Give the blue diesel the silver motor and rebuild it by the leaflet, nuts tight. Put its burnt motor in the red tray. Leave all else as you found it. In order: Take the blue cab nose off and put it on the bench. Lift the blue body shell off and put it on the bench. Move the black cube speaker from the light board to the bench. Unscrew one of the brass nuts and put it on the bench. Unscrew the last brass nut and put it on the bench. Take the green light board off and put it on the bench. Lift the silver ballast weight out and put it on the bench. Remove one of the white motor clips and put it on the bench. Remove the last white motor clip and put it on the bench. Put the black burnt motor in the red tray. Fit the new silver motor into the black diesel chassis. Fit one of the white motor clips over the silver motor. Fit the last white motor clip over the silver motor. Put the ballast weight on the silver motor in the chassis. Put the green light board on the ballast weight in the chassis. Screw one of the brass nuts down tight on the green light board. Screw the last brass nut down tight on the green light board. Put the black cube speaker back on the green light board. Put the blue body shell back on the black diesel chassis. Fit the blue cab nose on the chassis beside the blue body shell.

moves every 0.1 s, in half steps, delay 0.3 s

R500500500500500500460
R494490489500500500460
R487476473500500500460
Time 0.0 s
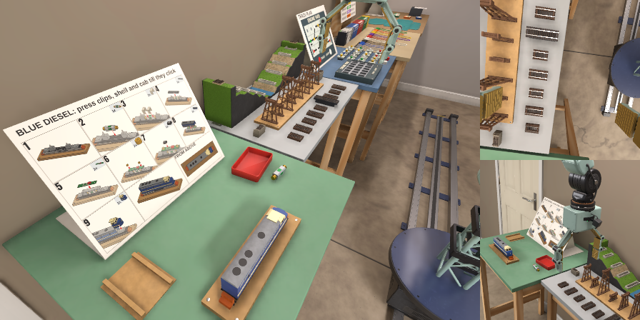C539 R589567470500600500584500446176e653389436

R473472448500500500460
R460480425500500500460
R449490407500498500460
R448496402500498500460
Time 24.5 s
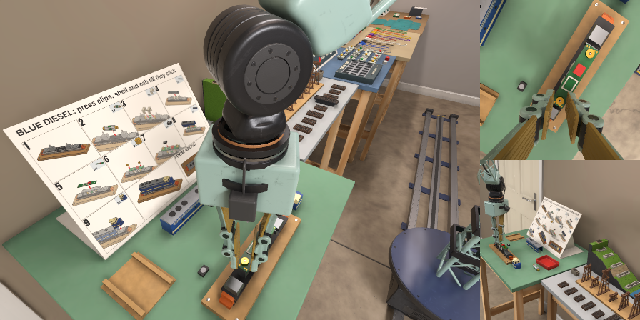C539 R501606315500600500599500485017e594455346

R513500498500538500500
R499498475500538500500
R481500460500536500500
R477502471500522500500
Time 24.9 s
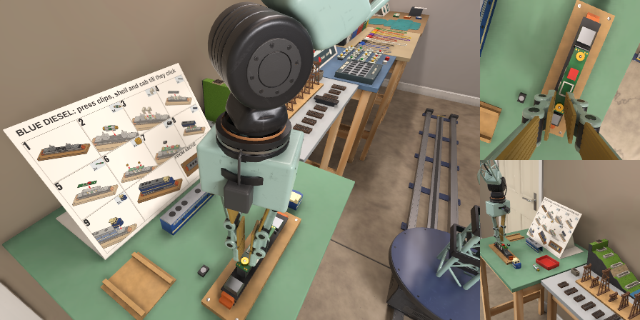C539 R503605318500600500593500463016e594453348

R486502497
R505502525
R521500539
R523500527
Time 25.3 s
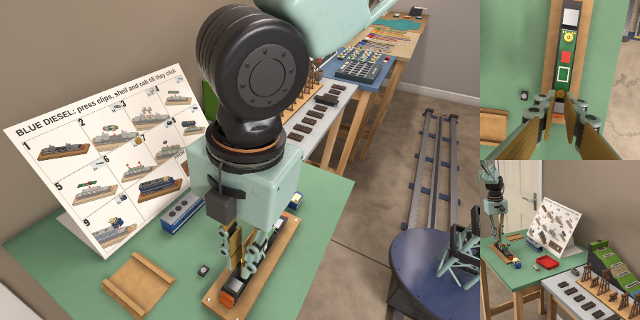C539 R500605312500600500584500445016e594457345

R515498505
R496500477
R479500461
R477502471
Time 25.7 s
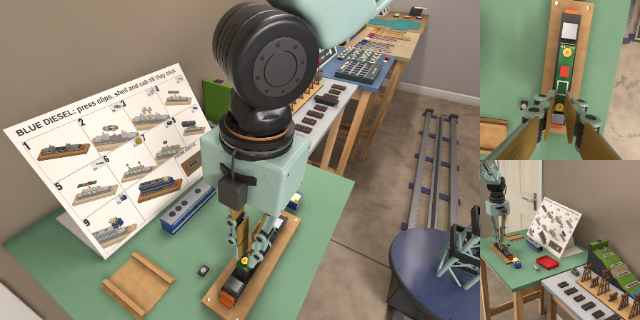C539 R503605317499600499584500445016e595453348

R484502497
R505502527
R521500539
R523500527
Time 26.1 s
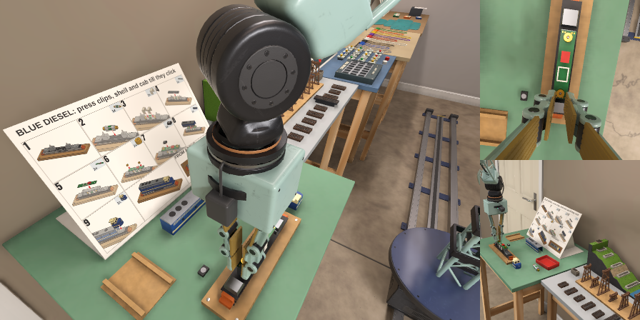C539 R500605312500600500584500445016e594456345

R514500503500500500500
R497500475
R479500463
R477500473
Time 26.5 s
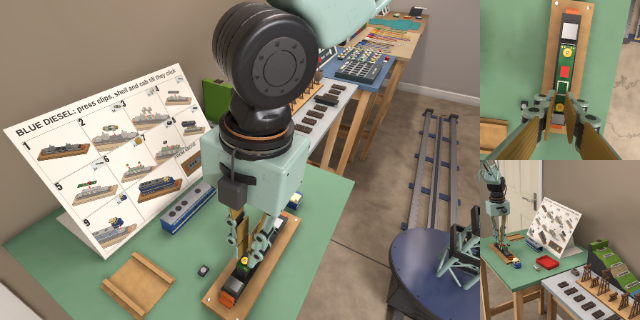C539 R503605317499600499584500445016e595453348

R484502497
R505500525
R521500539
R523500529
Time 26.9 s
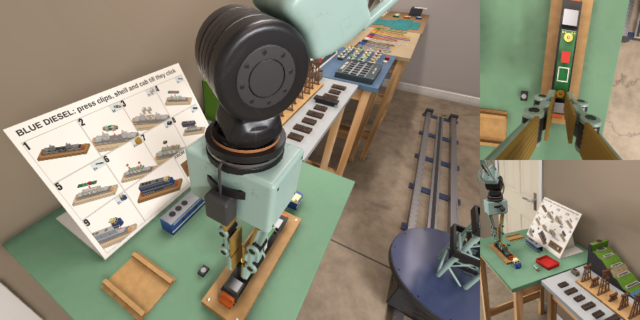C539 R499605312500600500584500445016e594457345

R516500503
R497500475
R479500461
R477502473
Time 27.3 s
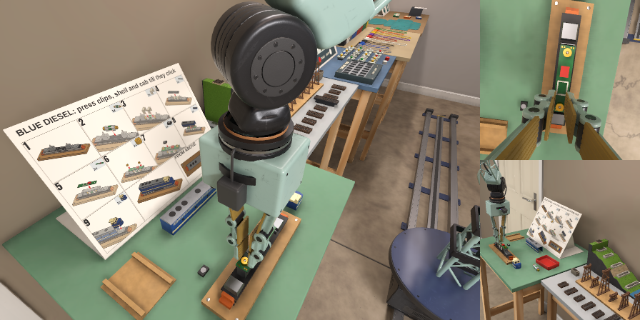C539 R503605317500600499584500445016e595453348

R484500497
R503500525
R521500539
R525500527
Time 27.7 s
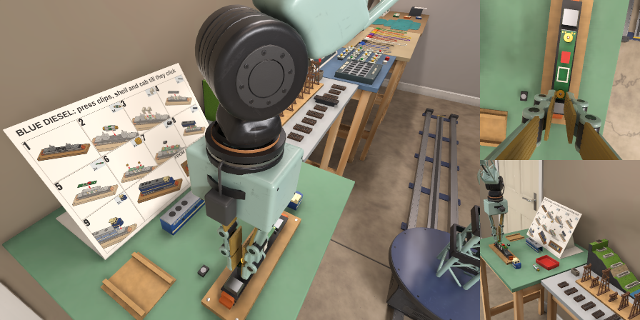C539 R500605312500600500584500445016e594457345

R516500503
R495500475
R479500461
R477502473
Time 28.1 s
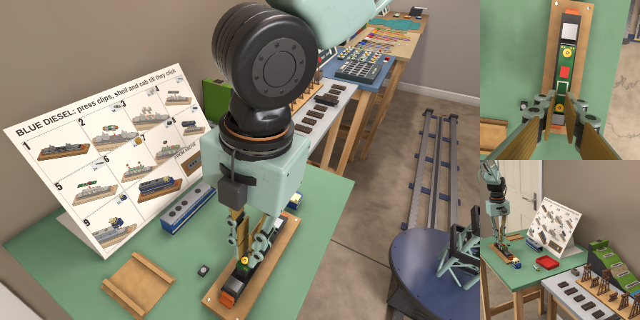C539 R503605317500600499584500445016e595453348

R484500497
R503500525
R521500539
R525500527
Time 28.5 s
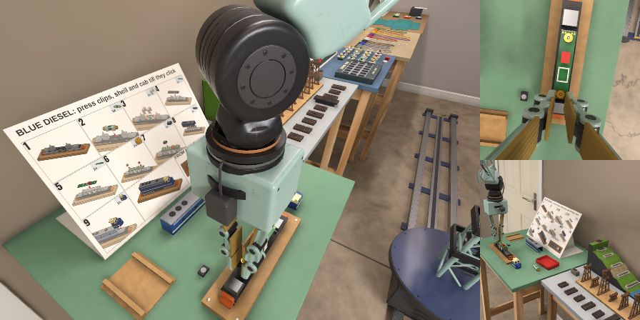C539 R500605312500600500584500445016e594457345

R516500503
R495500475
R479500463
R477502473
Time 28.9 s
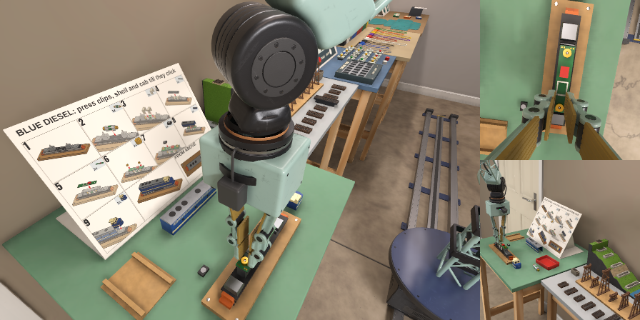C539 R503605317500600500584500445016e595453348

R484500497
R503500525
R521500539
R523500529
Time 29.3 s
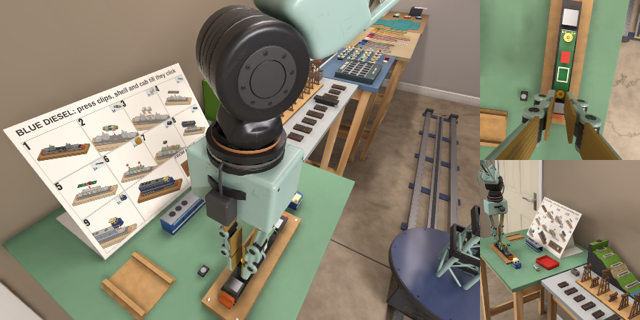C539 R500605312500600500584500445016e594457345

R515500505
R497500475
R479500461
R477500473
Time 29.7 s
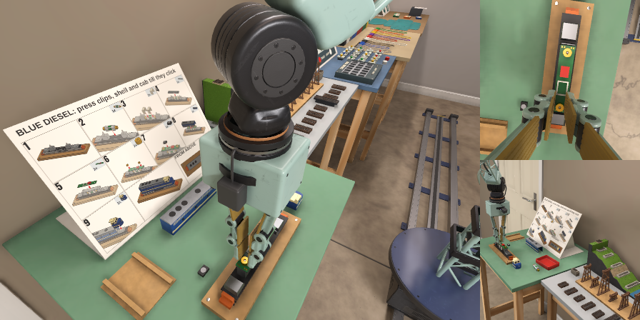C539 R503605317499600499584500445016e595453348

R484500497
R505500525
R521502539
R523500527
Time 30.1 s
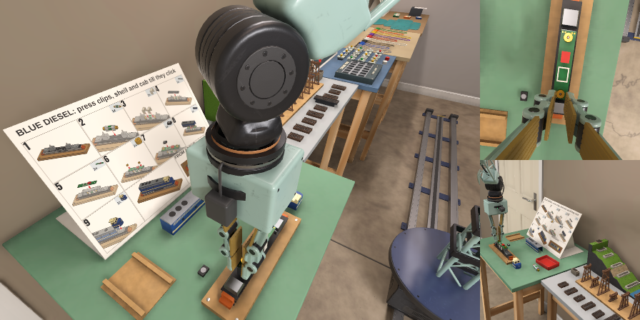C539 R500605312500600501584500445016e594457345

R514498503
R495500475
R481502464
R477502473
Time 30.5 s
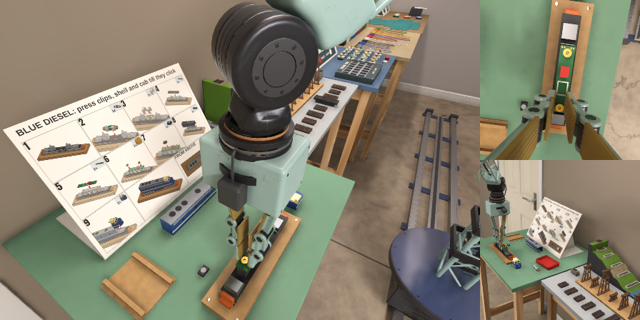C539 R503605317499600499584500445016e595453348

R484500497
R505500525
R521500539
R523498527
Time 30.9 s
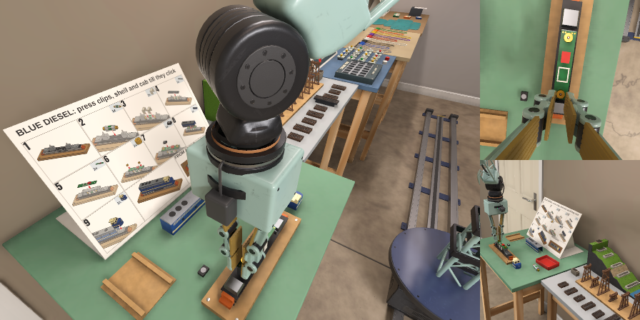C539 R499605312500600500584500445016e594457345

R515498505
R503500486
R492502480
R491502486
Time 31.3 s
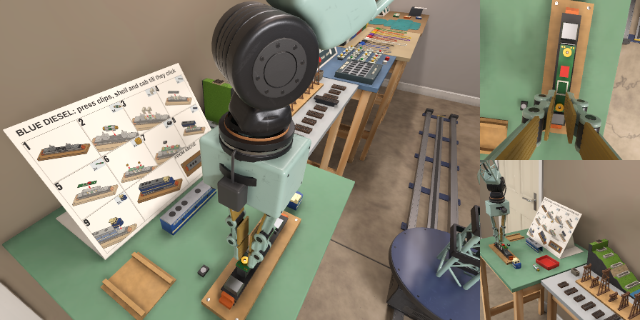C539 R503605317499600500584500445016e595453348

R493502497
hold
hold
hold
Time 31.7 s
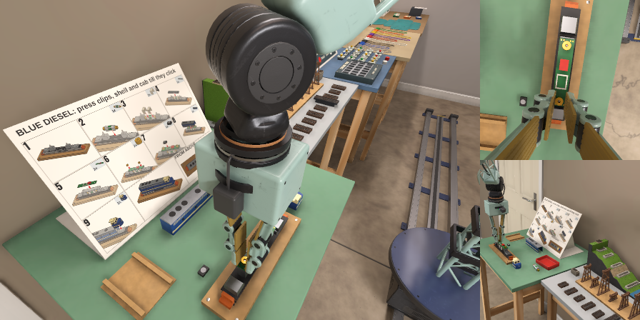C539 R502605315500600500584500445016e594454346

R498500500500500500491
hold
hold
hold
hold
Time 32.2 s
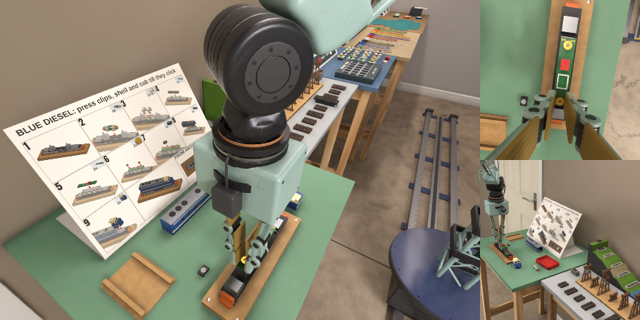C539 R501605315500600500584500445016e594455346

hold
hold
hold
hold
R500496500
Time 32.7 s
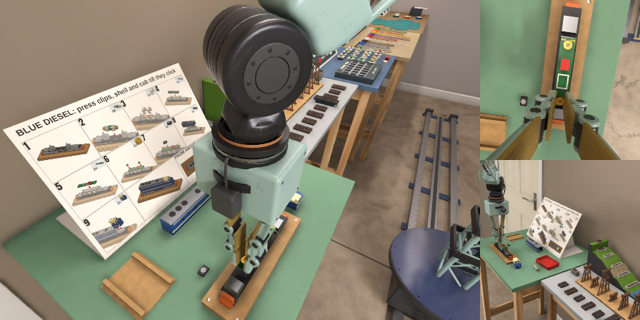C539 R501606315500600500584500445013e594455346

R500494500
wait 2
R500496500
R500498500500500500510
R500500500500500500503
R502500502
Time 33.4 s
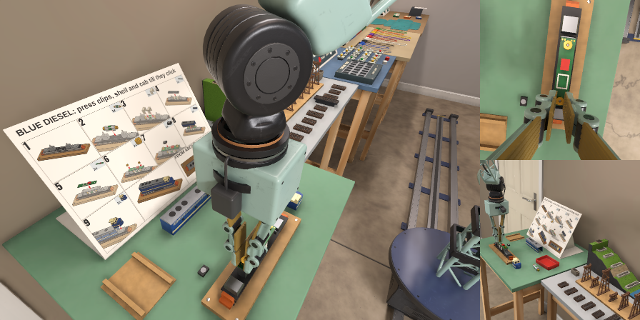C539 R501606315500600500584500445012e594455346

R504500513
R508500522
R511498514
R511500498
